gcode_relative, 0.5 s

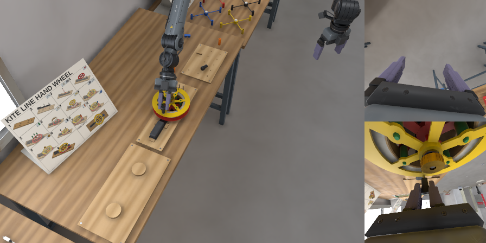R 339 -700 906, 62 -36 -70, 49 87 -1, 21. L 463 -19 1118, 0 0 -100, 0 100 0, 94. Base. Camera 1260 -938 2097, -55 20 -81, 34 94 0

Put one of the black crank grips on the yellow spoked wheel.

T1 G91 G1 X-0.2 Y0.2 Z-2.8 A0.0 B0.0 C0.0 S31.3
